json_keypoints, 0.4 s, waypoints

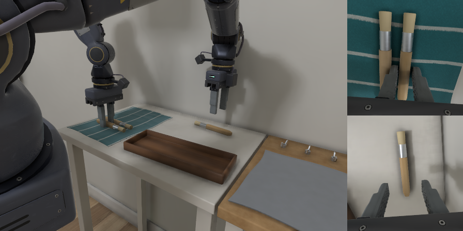R 642 -141 82, 0 0 -100, 100 2 0, 50. L 414 145 15, 0 0 -100, -100 -8 0, 21. Camera 43 -472 296, 71 62 -34, 66 -75 3
{"right": {"points": [641.5, -141.2, 202.5, 606.8, -141.8, 82.4, 676.7, -140.2, 82.6]}, "left": {"points": [414.5, 145.6, 135.4, 393.6, 143.6, 15.5, 434.8, 146.8, 15.3]}}

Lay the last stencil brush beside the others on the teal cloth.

{"right": {"points": [642.4, -127.1, 172.5, 619.2, -127.4, 52.4, 666.1, -126.4, 52.5]}, "left": {"points": [400.8, 161.1, 165.4, 377.8, 158.1, 45.4, 424.0, 162.2, 45.4]}}
